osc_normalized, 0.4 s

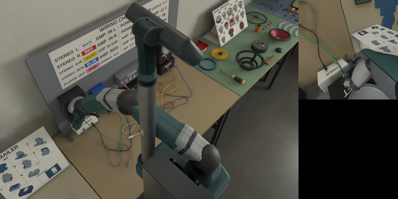R -91 673 187, 47 53 -70, -81 -4 -58, 11, tips 18 29 106, 18 66 108, 6 43 74. Base. Camera -373 -164 1326, 44 46 -77, 72 -69 0

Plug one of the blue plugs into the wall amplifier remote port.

[-0.023, -0.021, 0.029, -0.005, -0.008, 0.017, 0.78, 0.000, 0.000, 0.000, 0.000, 0.000, 0.000, 0.000, 0.000, 0.000, 0.000, 0.000, 0.000]
